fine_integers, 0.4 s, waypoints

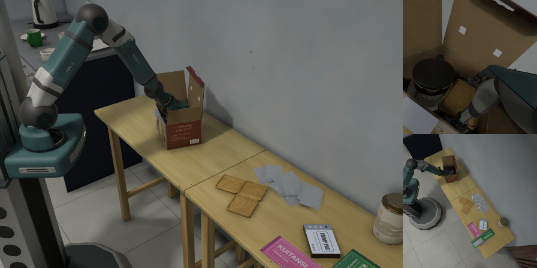R 489 347 106, -8 22 -97, 95 33 0, 72, tips 15 -13 123, 15 106 124, 6 43 75. Base. Camera 550 -1075 923, 2 85 -53, 100 -3 -1
48889,34684,10606,-17081,-23969,-1959,7243,1488,-1267,12268,1504,10606,12353,614,4347,7469,0,0,0

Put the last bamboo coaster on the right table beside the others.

48870,34664,9663,-17061,-23964,-1957,7215,1504,-1177,12275,1514,10525,12387,538,4349,7422,4,1,0
